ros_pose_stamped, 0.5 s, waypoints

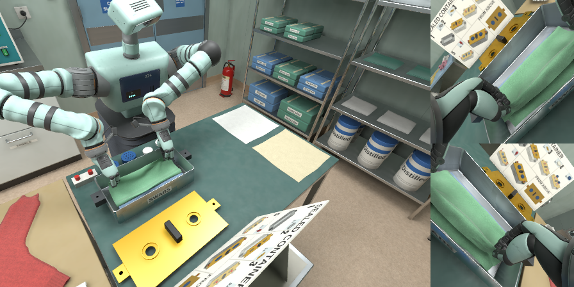R 461 -289 899, -16 0 -99, 99 0 -16, 0, tips 13 32 104, 17 44 105, 4 44 105. L 460 -91 900, -17 -1 -99, -99 -1 17, 0, tips 12 -34 103, 18 -45 105, 4 -45 103. Base. Camera 1041 -382 1517, -55 52 -65, 65 76 6
right_pose: {position: {x: 0.4612, y: -0.2886, z: 0.8994}, orientation: {x: -0.704, y: -0.705, z: 0.057, w: 0.059}}
right_gripper: {position: 0.0000}
right_thumb: {thumb_x: 0.0132, thumb_y: 0.0322, thumb_z: 0.1037}
right_index: {index_x: 0.0170, index_y: 0.0442, index_z: 0.1053}
right_middle: {middle_x: 0.0036, middle_y: 0.0437, middle_z: 0.1050}
left_pose: {position: {x: 0.4602, y: -0.0913, z: 0.9004}, orientation: {x: 0.708, y: -0.701, z: -0.058, w: 0.062}}
left_gripper: {position: 0.0000}
left_thumb: {thumb_x: 0.0123, thumb_y: -0.0343, thumb_z: 0.1031}
left_index: {index_x: 0.0176, index_y: -0.0451, index_z: 0.1051}
left_middle: {middle_x: 0.0042, middle_y: -0.0451, middle_z: 0.1035}
base: {forward: 0.0000, left: 0.0000, turn_left: 0.000}

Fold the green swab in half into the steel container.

right_pose: {position: {x: 0.4552, y: -0.2883, z: 0.8915}, orientation: {x: -0.701, y: -0.703, z: 0.084, w: 0.089}}
right_thumb: {thumb_x: 0.0144, thumb_y: 0.0463, thumb_z: 0.0984}
right_index: {index_x: 0.0163, index_y: 0.0333, index_z: 0.1012}
right_middle: {middle_x: 0.0034, middle_y: 0.0398, middle_z: 0.1027}
left_pose: {position: {x: 0.4536, y: -0.0922, z: 0.8924}, orientation: {x: 0.704, y: -0.699, z: -0.087, w: 0.091}}
left_thumb: {thumb_x: 0.0144, thumb_y: -0.0459, thumb_z: 0.0989}
left_index: {index_x: 0.0166, index_y: -0.0339, index_z: 0.1001}
left_middle: {middle_x: 0.0043, middle_y: -0.0430, middle_z: 0.1017}
base: {forward: -0.0001, left: -0.0001, turn_left: 0.000}
